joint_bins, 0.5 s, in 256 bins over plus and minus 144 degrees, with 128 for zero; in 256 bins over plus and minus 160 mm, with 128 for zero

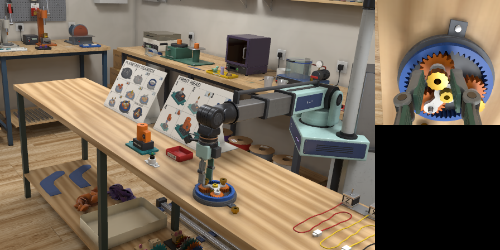R joints -50 93 149 149 0 -93 -96, 536 580 62, 0 0 -100, -56 -83 0, 31. Torso joints 613. Base. Camera 504 1917 707, 8 -94 -32, -99 -10 5

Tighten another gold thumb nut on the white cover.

128 128 128 128 128 128 126 1 128 128 128 128
